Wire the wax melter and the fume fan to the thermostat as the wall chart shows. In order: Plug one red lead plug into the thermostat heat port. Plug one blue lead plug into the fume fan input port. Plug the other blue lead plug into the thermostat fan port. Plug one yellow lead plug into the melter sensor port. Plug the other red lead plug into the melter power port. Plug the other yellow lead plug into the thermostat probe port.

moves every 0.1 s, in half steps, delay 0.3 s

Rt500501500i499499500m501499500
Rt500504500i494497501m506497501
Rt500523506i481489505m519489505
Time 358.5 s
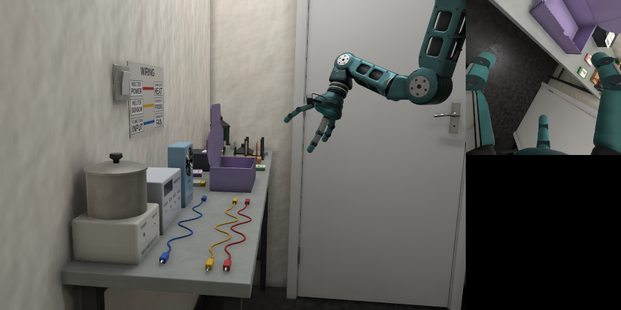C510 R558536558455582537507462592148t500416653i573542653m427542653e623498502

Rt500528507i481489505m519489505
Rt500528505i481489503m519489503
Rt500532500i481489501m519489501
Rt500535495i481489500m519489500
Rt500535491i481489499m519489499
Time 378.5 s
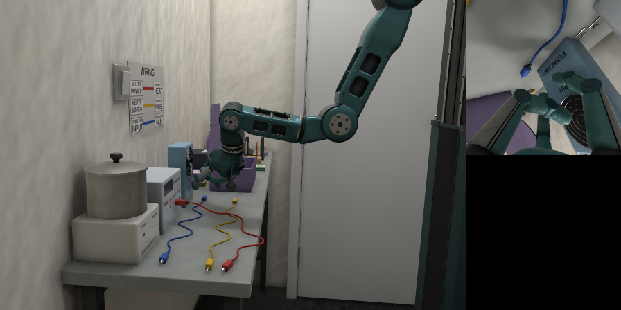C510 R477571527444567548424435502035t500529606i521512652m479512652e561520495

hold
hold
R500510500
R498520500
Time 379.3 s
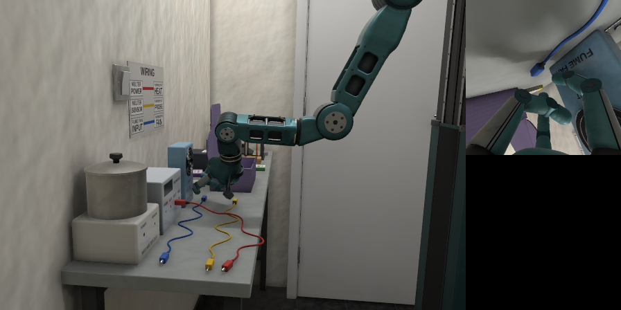C510 R477575531446565554423436501035t500529606i521512652m479512652e560520495

R510512498500508500500
R522504496500516500500
R529500493500520500500
R529498493500520500500
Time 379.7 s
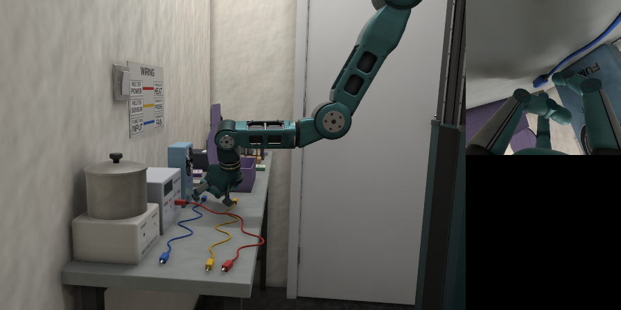C510 R477580531447565555423436503035t500529606i521512652m479512652e559519495

R525492493500520500500
R519482494500520500500
R509476496496522503500
R501472496494526509500
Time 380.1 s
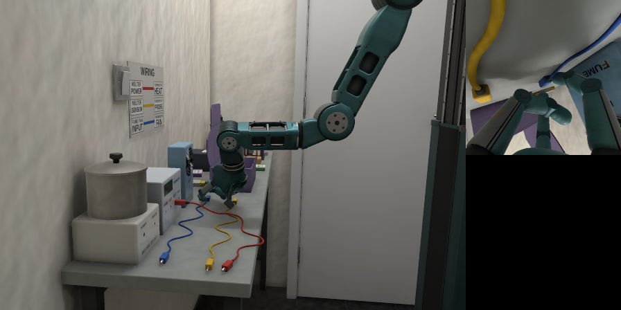C510 R483579530454565561424436512035t500529606i521512652m479512652e561520494

R497482494489536516500
R495494493484542523500
R493500493480546526500
R491500494480548526500
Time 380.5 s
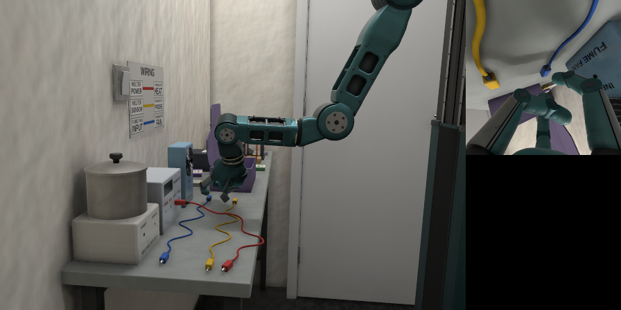C510 R485574529464565567433432530035t500529606i521512652m479512652e559520493

R493502493480544524500
R495502495484538523500
R495500497487530519500
R497500496492520512500
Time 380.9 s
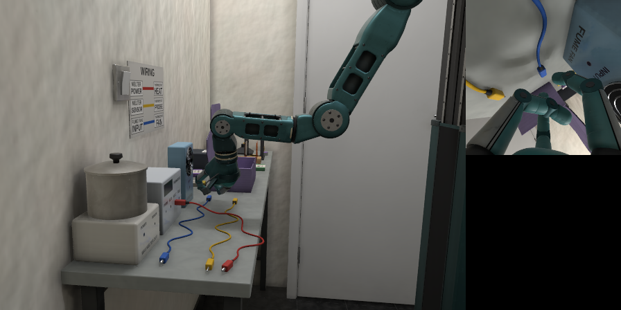C510 R483574527475569568461428558035t500529606i521512652m479512652e557518494

R500500498495510505500
hold
hold
R495508507500492500500
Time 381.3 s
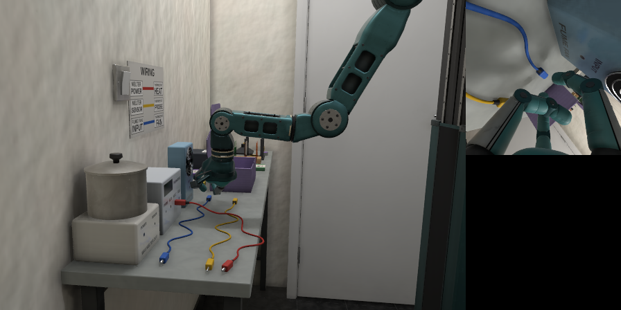C510 R483575527479571567478429567035t500529606i521512652m479512652e557518495

R492518510500486500500
R492524510500488500500
R495522507
R497522507500496500500
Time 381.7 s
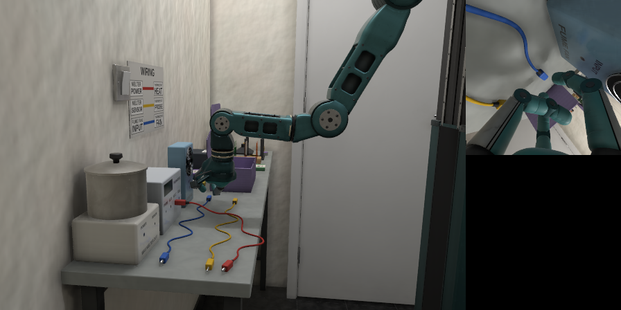C510 R482576528476571566475430567035t500529606i521512652m479512652e557518496

R499520504
R498512502
hold
hold
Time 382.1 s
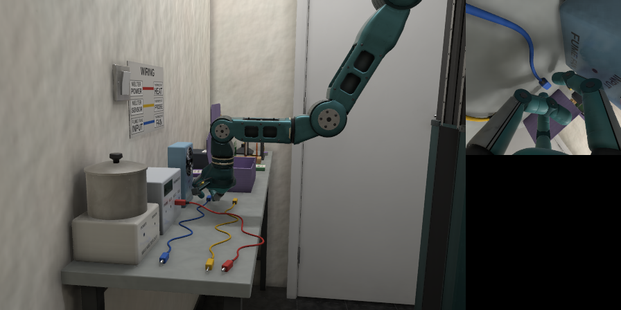C510 R481581529474571565473430566035t500529606i521512652m479512652e557518496

hold
Ri491495500m509495500
Ri484491492m515491493
Ri484491491m516491491
Ri484491490m516491490
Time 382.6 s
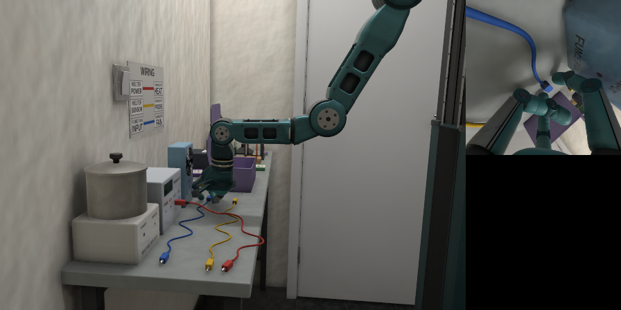C510 R481582529474571565473430566033t500529606i520511653m480511652e556518496

Ri485491490m516491490
Ri485491490m515491490
hold
Rt500500499
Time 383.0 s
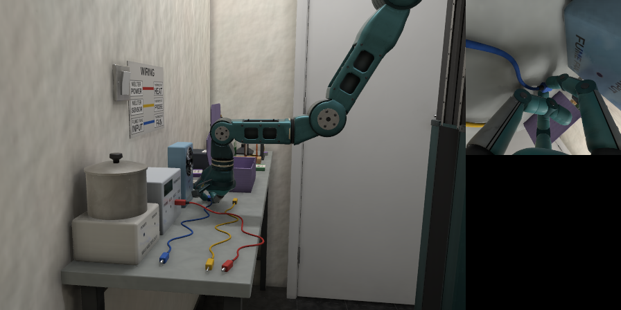C510 R481582529474571565473430566021t500529606i511507649m487507649e556518496

Rt500500498
hold
hold
hold
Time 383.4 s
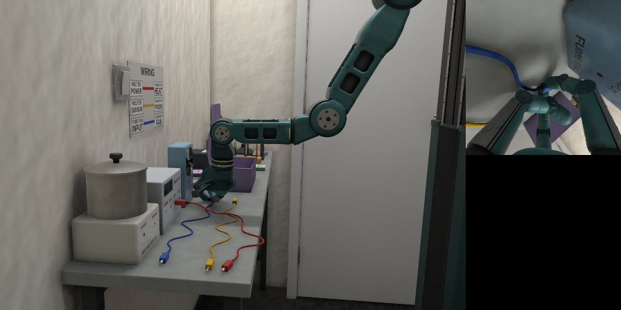C510 R481582529474571565473430566021t500529605i511506648m487507649e556518496

hold
hold
R502484500
R504466499500496500500
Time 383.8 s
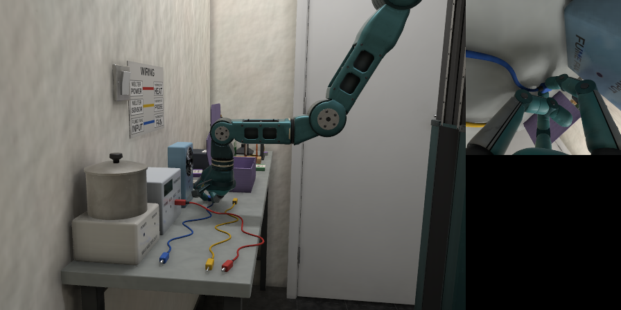C510 R481582529474571565473430566021t500529604i511506648m487508649e556518496

R504456499500482502500
R506458499500466500500
R506460497502458500500
R503462495502456500500
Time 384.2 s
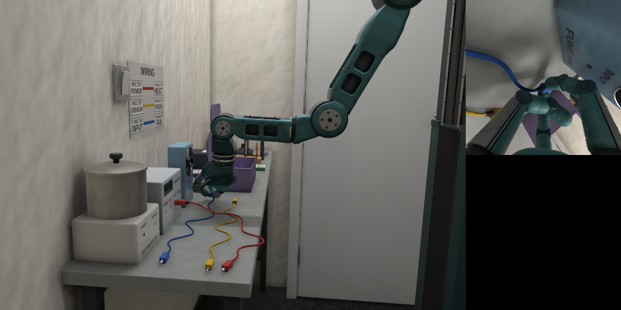C510 R481576529470571564470430564021t500529604i511506648m487508649e559519496

R502472498500466500500
R500482500500476500500
R500490500500488500500
hold
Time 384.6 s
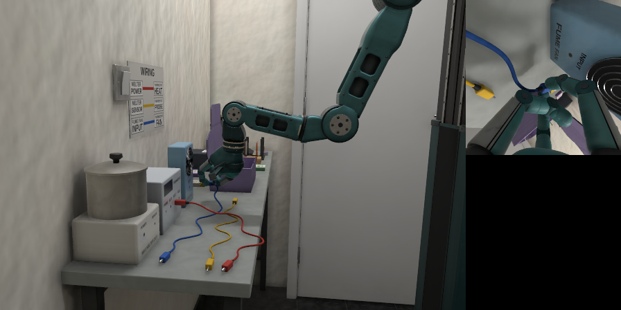C510 R482568528453571552453429553021t500529604i510506648m487508649e565522497

hold
hold
hold
R500500498502492500500
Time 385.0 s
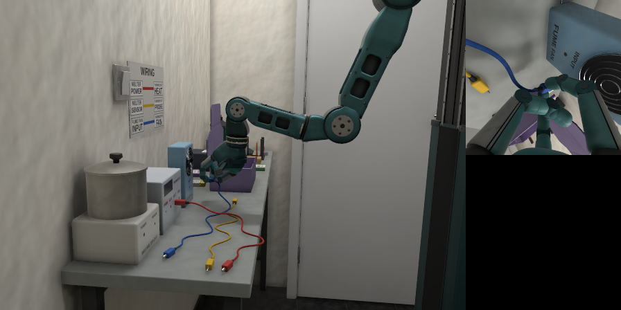C510 R482567528450571550450430550021t500529604i510506648m487508649e566522497

R498498498502480500500
R498496498500468500500
R497494496498460500500
R497494496500454500500
